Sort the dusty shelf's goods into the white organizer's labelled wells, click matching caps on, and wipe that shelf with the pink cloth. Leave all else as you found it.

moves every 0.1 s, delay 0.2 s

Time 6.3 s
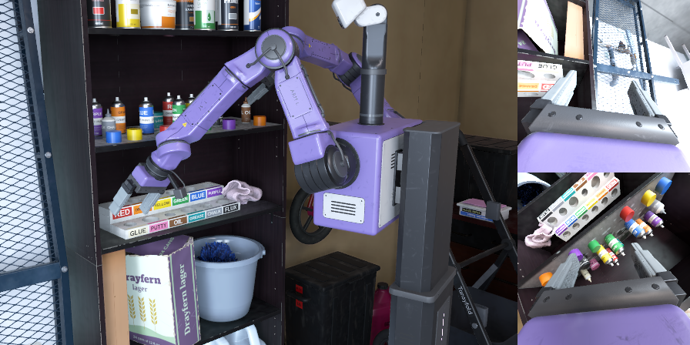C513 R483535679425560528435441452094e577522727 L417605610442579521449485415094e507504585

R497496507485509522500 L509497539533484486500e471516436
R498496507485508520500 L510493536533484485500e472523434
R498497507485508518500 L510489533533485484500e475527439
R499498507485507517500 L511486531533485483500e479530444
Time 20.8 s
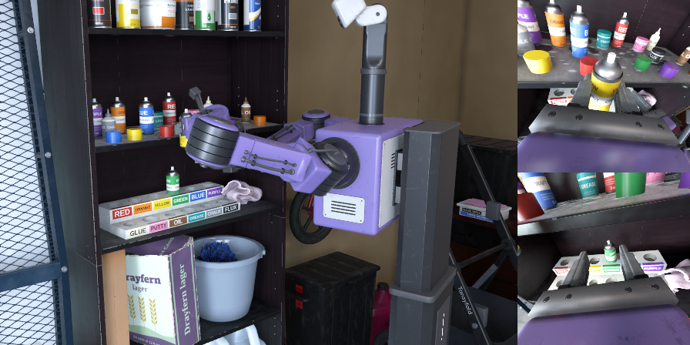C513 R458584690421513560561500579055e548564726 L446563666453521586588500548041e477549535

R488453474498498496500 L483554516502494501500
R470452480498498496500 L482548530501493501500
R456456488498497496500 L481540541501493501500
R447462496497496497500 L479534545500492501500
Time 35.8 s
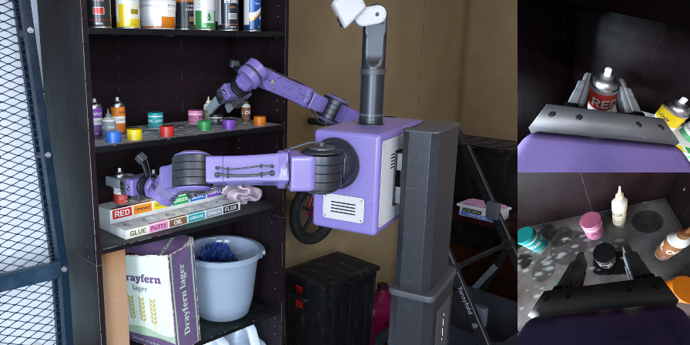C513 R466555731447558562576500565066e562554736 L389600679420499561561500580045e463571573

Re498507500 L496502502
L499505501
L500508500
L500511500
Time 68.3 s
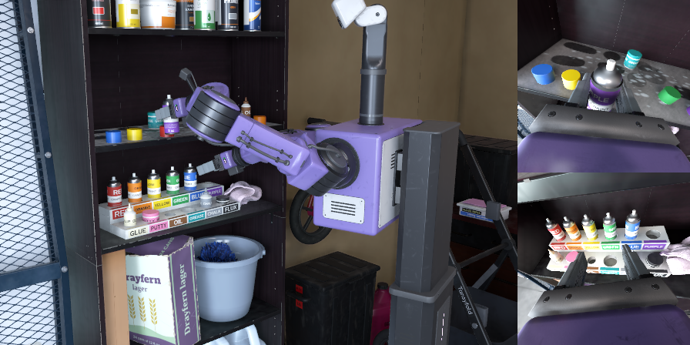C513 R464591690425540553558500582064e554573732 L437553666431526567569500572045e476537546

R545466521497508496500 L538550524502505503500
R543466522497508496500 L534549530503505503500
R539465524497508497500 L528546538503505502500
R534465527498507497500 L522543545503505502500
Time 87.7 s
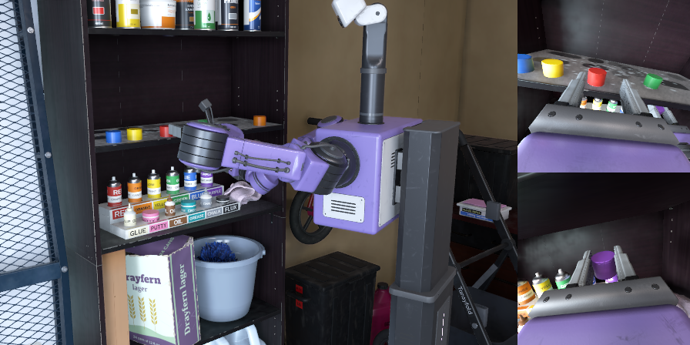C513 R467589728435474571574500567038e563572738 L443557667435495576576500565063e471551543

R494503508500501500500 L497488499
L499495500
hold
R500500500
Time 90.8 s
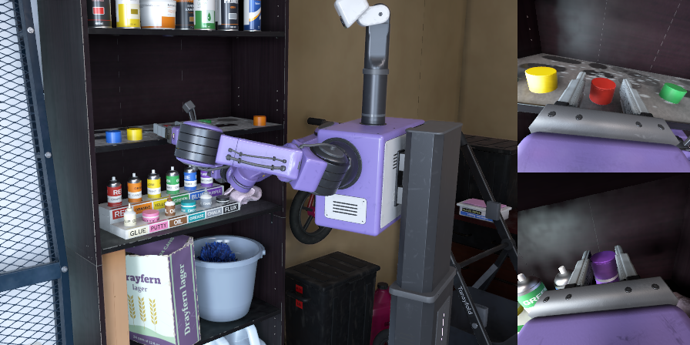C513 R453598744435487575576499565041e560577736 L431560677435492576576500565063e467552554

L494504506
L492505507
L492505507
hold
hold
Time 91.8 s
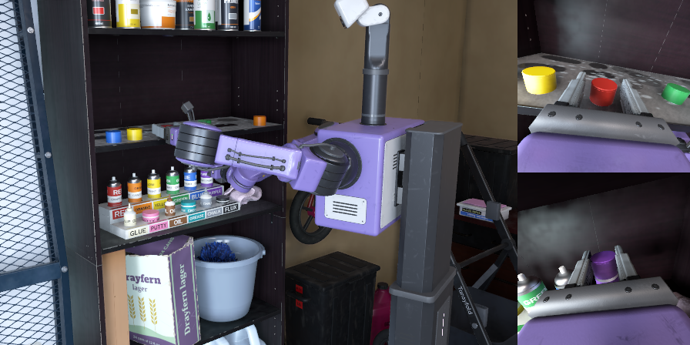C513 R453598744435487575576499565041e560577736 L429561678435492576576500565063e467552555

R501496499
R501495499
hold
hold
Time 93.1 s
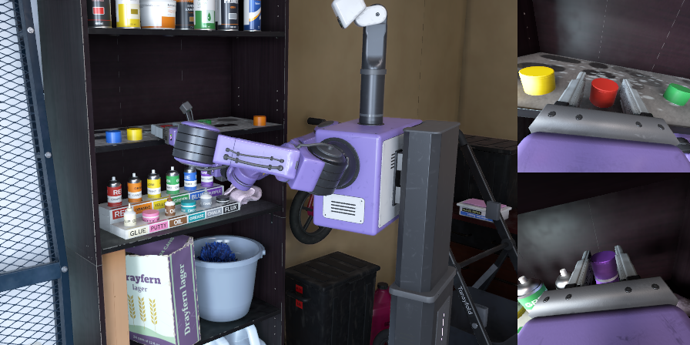C513 R453597744435488575576500565041e561576736 L429561679435493576576500565063e467552554

hold
hold
hold
R500502500
R500505499
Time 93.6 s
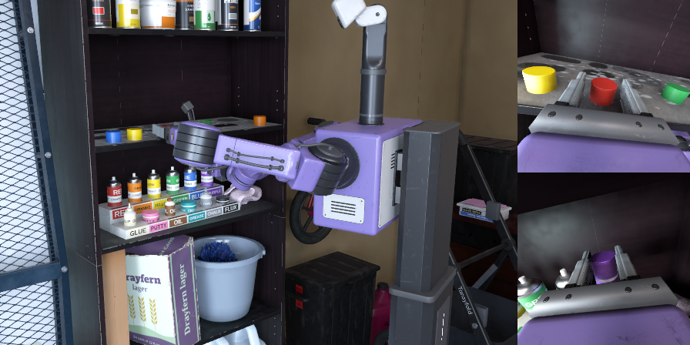C513 R453597744435488575576500565041e561576736 L430561678435493576576500565063e467552553

hold
hold
hold
R501501501500500500514 L500500500500500500460
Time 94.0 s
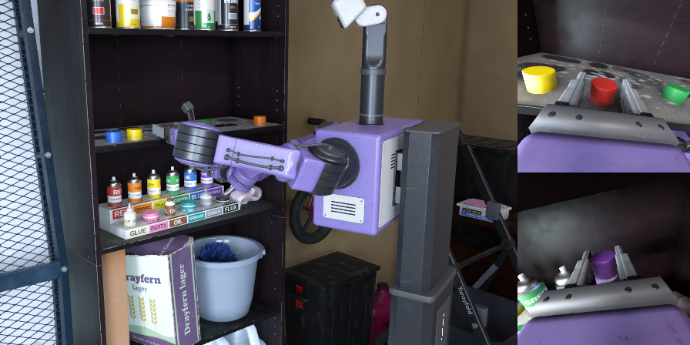C513 R453598744435488575576500565041e560576736 L430561678435493576576500565063e467552554

L500500500500500500460
R500500501 L500500500500500500460
L500500500500500500490
R500499499 L500499500500500500490
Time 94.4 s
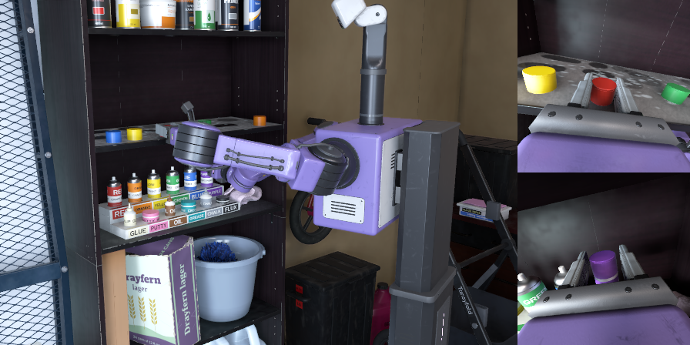C513 R453598744435488575576500565055e560576736 L430561678435493576576500565039e467552554

R503499497 L501496498500499500490
R507498492 L503492494501499500490
R517495483499499500500 L508491483502499501500
R527491474499498499500 L512491473503498503500
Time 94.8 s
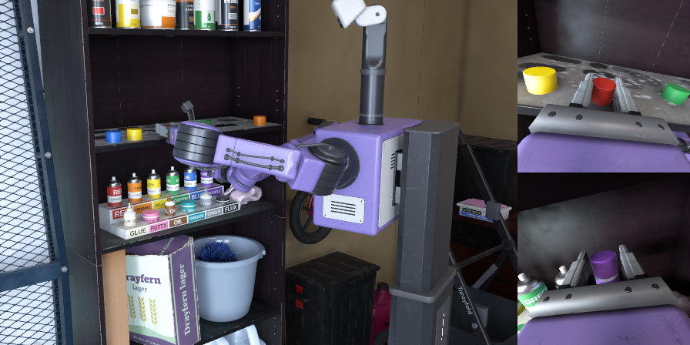C513 R453598744435488575576500565055e560576736 L430560678435493575576500566038e467551553

R538486466498498498500e518489512 L516493462504497504500
R545481462498498497500 L517496457504497504500
R549478462496498497500 L513508458504497503500
R550476464495498496500 L507521464503497503500
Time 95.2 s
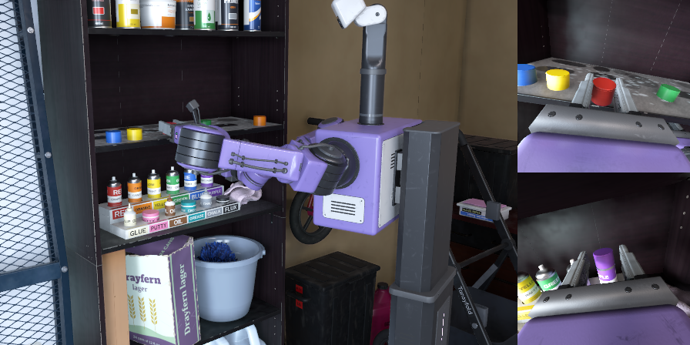C513 R463595734433490574574500567055e564573739 L434557668433488573574500567038e470552546

R550475465494499495500 L498535475503496502500
R550474466494499494500 L490543484502496502500
R548472467495499494500 L481545495502496502500
R545468471495499495500 L474542502502496502500
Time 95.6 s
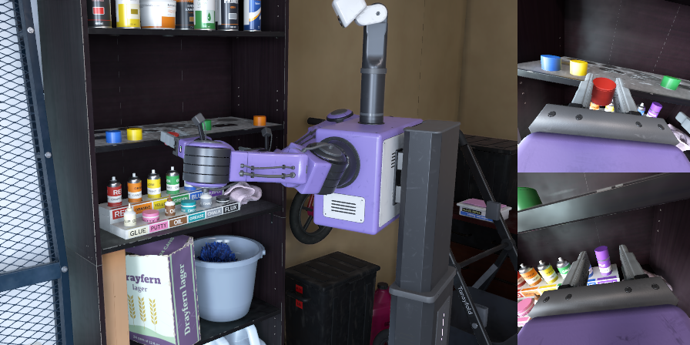C513 R483585720431499572572500569055e572564743 L435567656430482570571500571038e474560535

R536458483496501496500 L466535511502496502500
R527449498497503498500 L460529518502496502500
R519442516501505500500e528483505 L454525524502496503500
R515441530503507503500 L452523526502495503500
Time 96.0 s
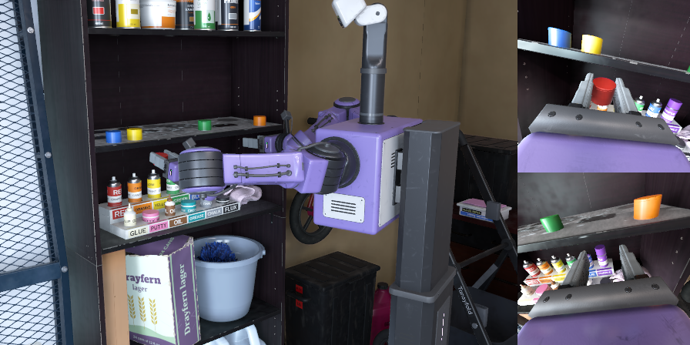C513 R495574712430506571571500570055e576556743 L426579657428479566568500574038e471563540

R513444541506509505500 L451522526502495503500
R512449545507510506500 L454520525502495502500
R510459539507509505500 L461516521502496502500
R507469529505507504500 L471512516501496501500
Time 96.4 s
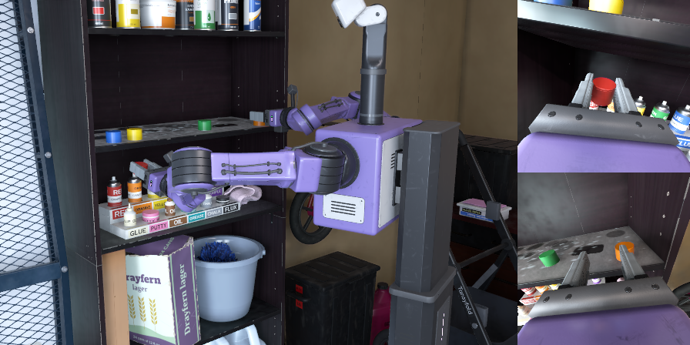C513 R501552724438500578578500562055e589551746 L408588667425474561563500577038e464567559

R504481518503504503500 L482507509
R502489509502502502500 L490504505500498500500
R501495504 L495501501
hold
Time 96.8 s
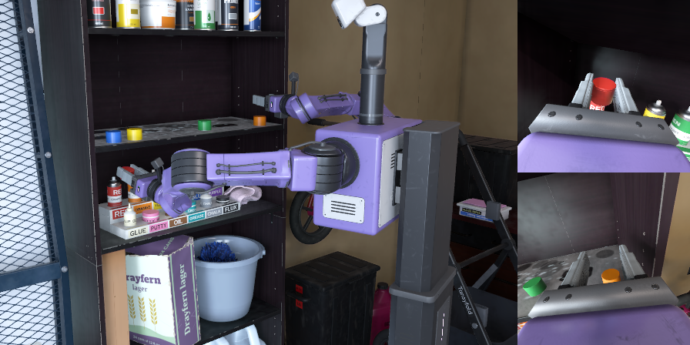C513 R503543733443494582582500557055e595551746 L399592672423472558560500580038e463569567

hold
hold
hold
R499509502500500500507 L494500505
R497519506 L488500509
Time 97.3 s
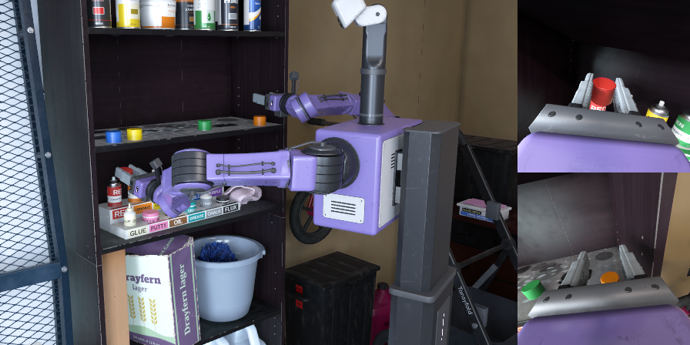C513 R503543733443493582582500557055e595551747 L399592672423472558560500580038e463570568

R494532510 L484500513
R492537513 L484501512
R493536512 L486501511
R495529509 L487501510500501499500
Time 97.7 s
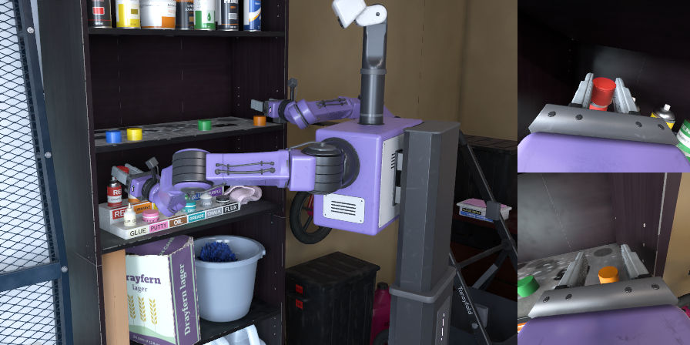C513 R502552736443493582582500557062e595555747 L394592675423472558560500580038e463570573

R497519505 L488503509498501496500
R498511503 L488507508495500493500
L490510507492500489500
L493512505490500488500
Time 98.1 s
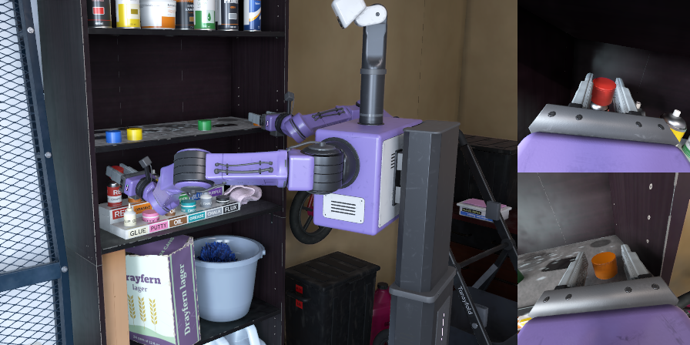C513 R500560739443493582582500557062e595558748 L390593679423476559561500579038e463571577

R500500500 L497511503492500490500
L499510501495500493500
L500511501497500496500
L500513500498500497500
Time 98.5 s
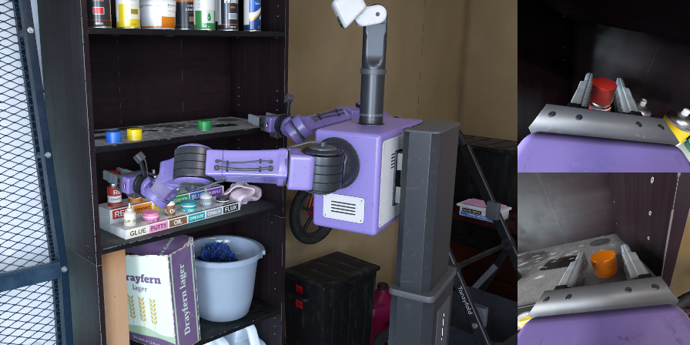C513 R500560739443493582582500557062e595558748 L388597680421491560560500580040e463568577

L500516500498500498500
L501520499497500497500
L501524499497500496500
L500527500496500495500
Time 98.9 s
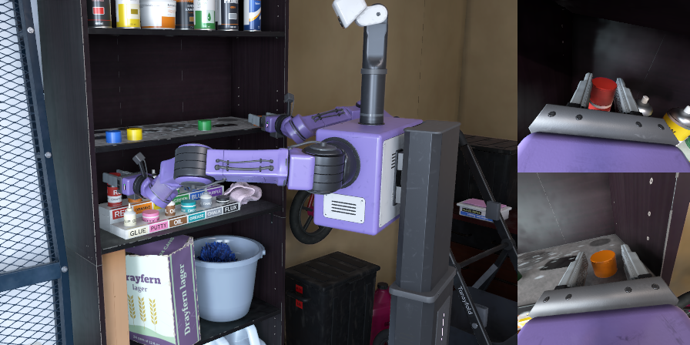C513 R500560739443493582582500557062e595558748 L388598681420492560560500580041e463568577

L500528500
L501527500496501494500
hold
hold
hold
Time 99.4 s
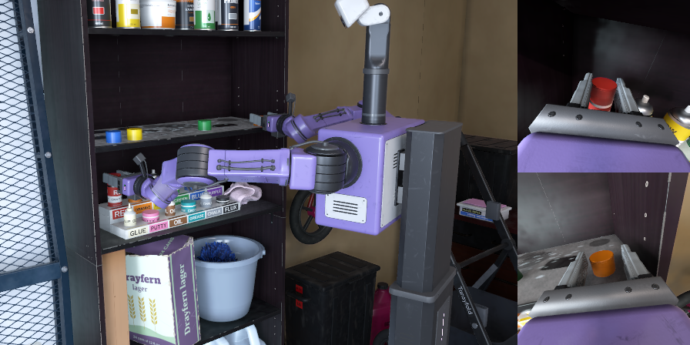C513 R501560738443493582582500557062e595558748 L388598680420492560560500580041e463569578

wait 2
R493502502
R491503503
R490504503
R491503503
hold
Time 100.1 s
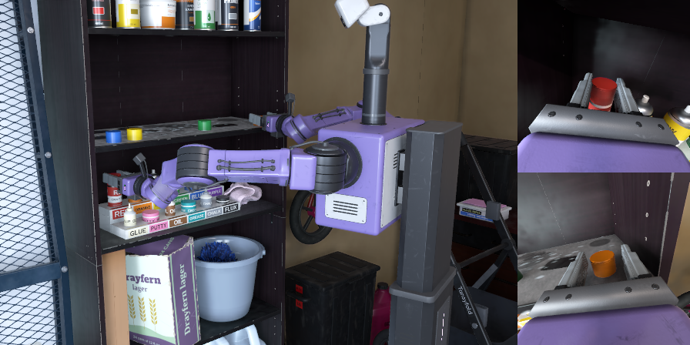C513 R500560739443493582582500557062e594558748 L388598680420492560560500580041e463569578

R494502502
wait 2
L501519500497501496500
L501512500498501497500
L501505500499501498500
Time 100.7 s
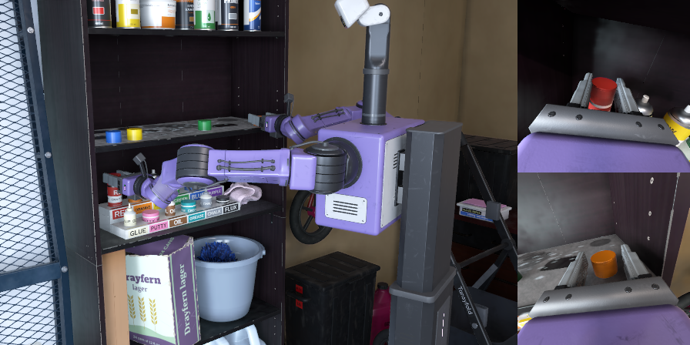C513 R500560739443493582582500557062e594558748 L388598680420492560560500580041e463569578

L500499500500501499500
L501496499
L501495499
hold
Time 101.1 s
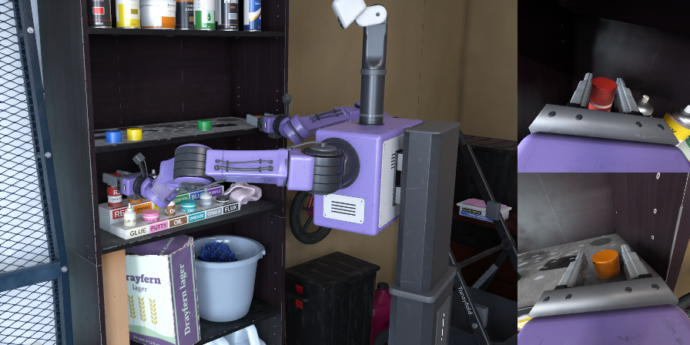C513 R498561739443493582582500557062e594559748 L388598681421493561561500579041e463568577

hold
hold
hold
hold
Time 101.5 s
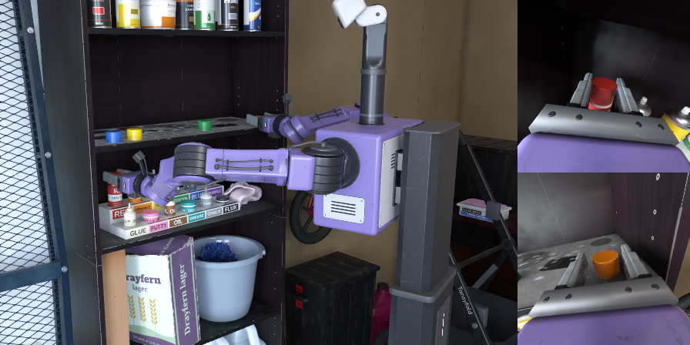C513 R498561739443493582582500557062e594558748 L388597680421493561561500579041e463567577

hold
R501500499
R503500499
R504499498
R505499498
hold
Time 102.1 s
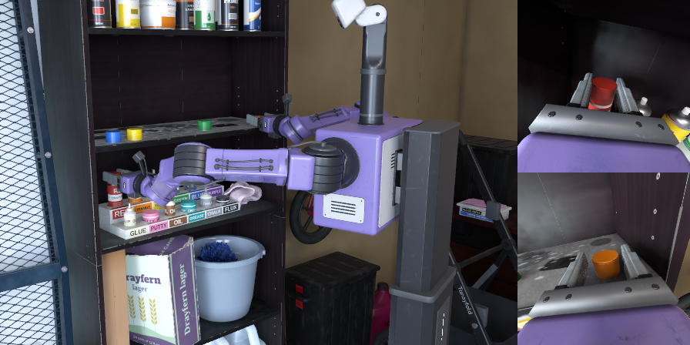C513 R499561739443493582582500557062e594558748 L388597680421493561561500579041e463568577

R502500500
hold
hold
L500502500
L501504500
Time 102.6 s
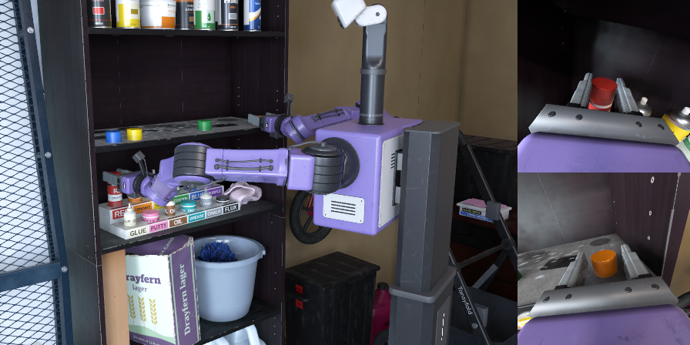C513 R500560739443493582582500557062e595558748 L388597680421493561561500579041e463568577

L501505500
hold
L500501500
hold
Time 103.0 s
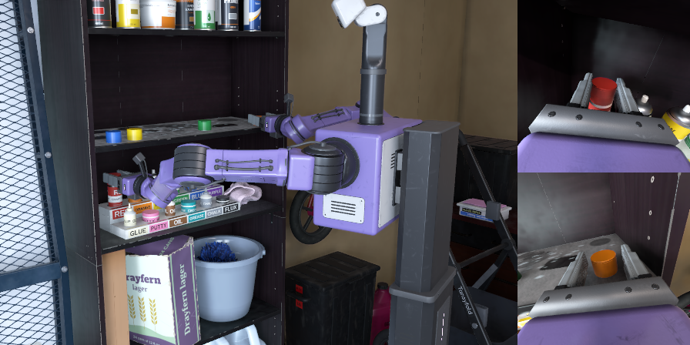C513 R500560739443493582582500557062e595558748 L388598680421493561561500579041e463568577

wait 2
R500500500500500500460 L500501500500500500514
R500500500500500500460
R500500500500500500460 L500500500
R500500500500500500490
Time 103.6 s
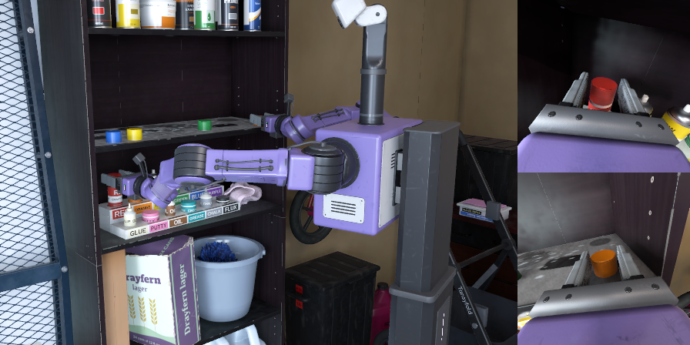C513 R500560739443493582582500557039e595558748 L388598680421493561561500579055e463568577

R500499499500500500490
R500496496501500500490 L502499498
R499492491501498501490 L505498495
R496490476502495501500e489496498 L513495489501501501500
R493490461502492502500e480494496 L521490482501503501500
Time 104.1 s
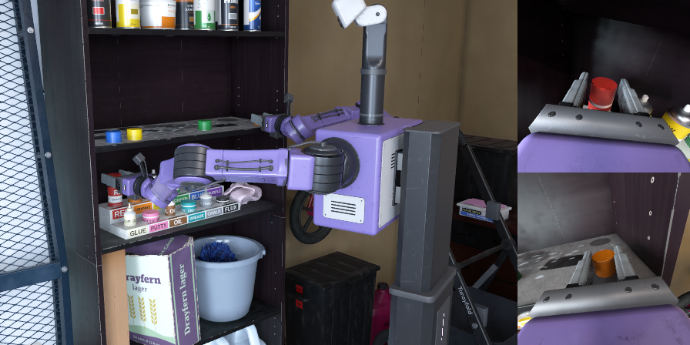C513 R500560738443493582582500557038e594557748 L388598680421493561561500579055e463568576

R490492445503489503500e468489492 L529485474501504501500
R487493437504488503500e460486488 L532482469501505501500
R484501433504487503500 L534480466501505501500
R480511435503486502500 L534479466500505500500
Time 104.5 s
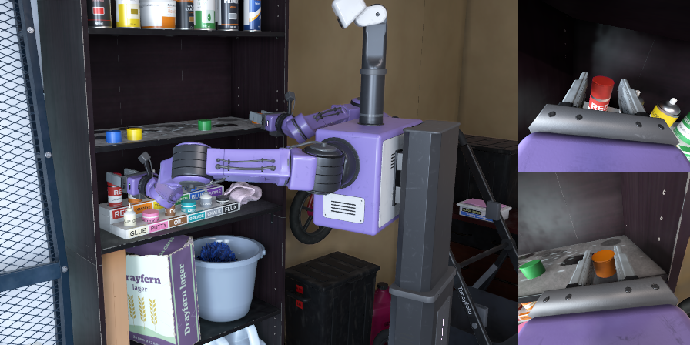C513 R498557727437490577577500563038e589556747 L394596675422492563563500578055e463566568

R473525443501487502500 L534478467500504500500
R467534452501488501500 L533478468500504500500
R461541461501490501500 L533478469500505500500
R457541468501490501500 L531478469499505500500
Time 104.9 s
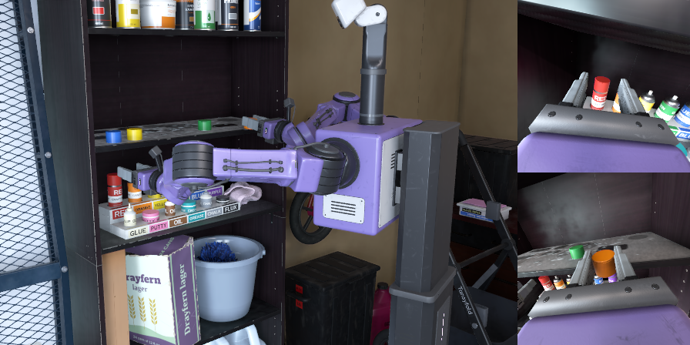C513 R489561702425485564565500576038e567553738 L408588662426492567567500574055e468562547

R450539475501491502500 L529475471499504500500
R445534482501491502500 L526472475500503500500
R440528488502491502500 L520467482
R437523493502491502500 L513462490500502500500
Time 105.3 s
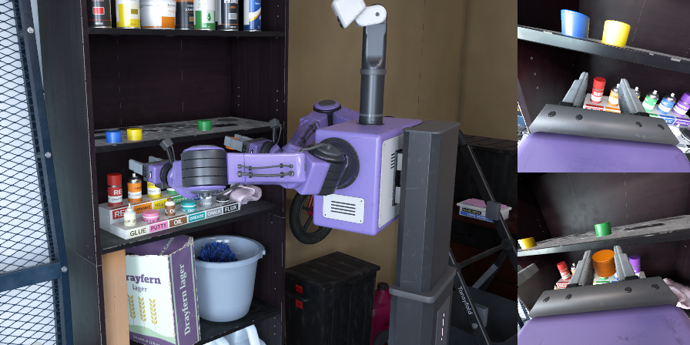C513 R476573692419483556557500582038e557559733 L417581652429492571571500571055e474562535

R435519496501491502500 L505458497
R435517498501491502500 L499457503500500500500
R435516498501491502500 L495457508500498500500
R435516499501491502500 L491458512500497500500
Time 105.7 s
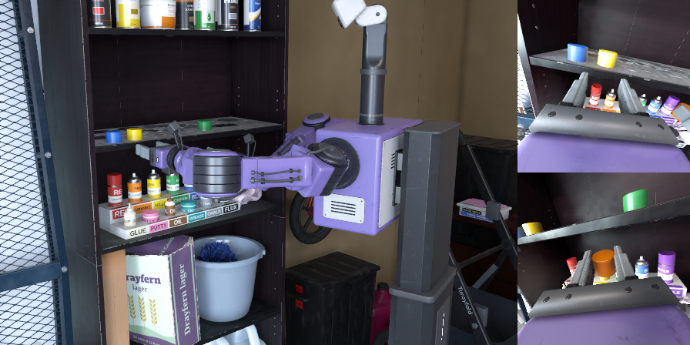C513 R451583688414478547548500588038e547571725 L423567647431493572572500569055e480560527

R436516499501492502500 L489459514500497500500e492480517
R439515499501492502500 L489462515500497500500e492481518
R450513499501493502500 L491468513
R462510500501494501500 L493475509500498500500
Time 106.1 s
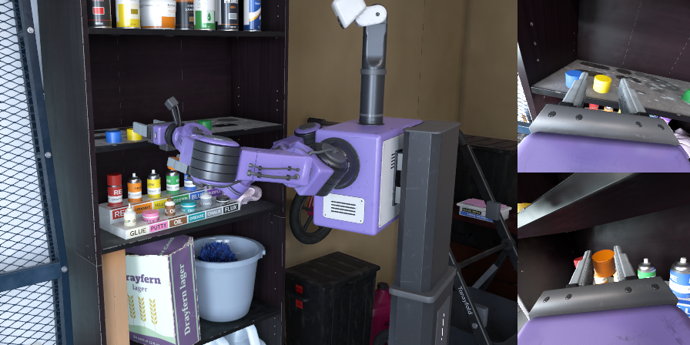C513 R431587687411475539540500592038e541576717 L420554651429493570570500571055e478555530

R477506501 L496485505
R487504502500498500500 L498491503
hold
hold
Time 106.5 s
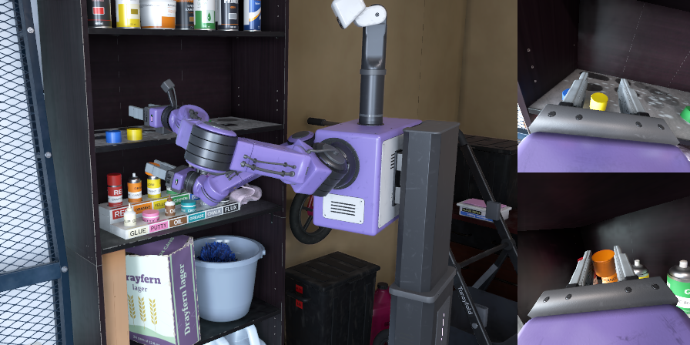C513 R416591686409472532534500594038e536581707 L417544654427493568569500573055e476549535

hold
hold
R500499501
R499499501 L500501501
R493499503 L496506504
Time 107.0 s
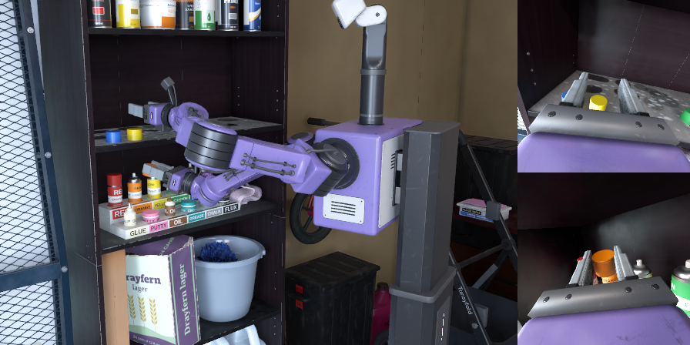C513 R415592687409473532533500594038e536581706 L417543655427493568569500573055e476549535

R486500505 L492512508
R481500507 L486519513500500501500
R480500507 L483524517
R482500507 L483528517
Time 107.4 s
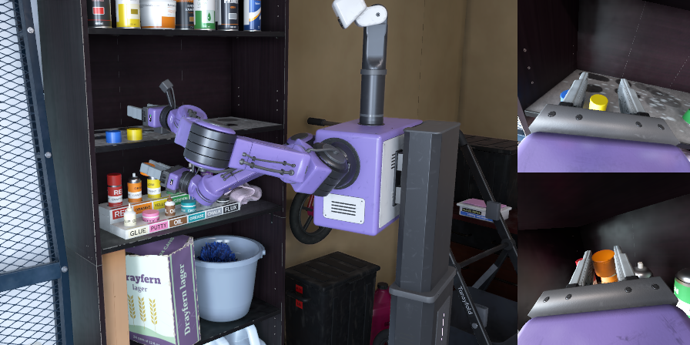C513 R411591688409472532533500594038e534582702 L415547657427493568569500573055e474549538

R484501506500500499500 L487530514
R486504505499500495500 L492527509
R487507504497500491500 L496521504500500499500
R489509504495500487500 L499514501
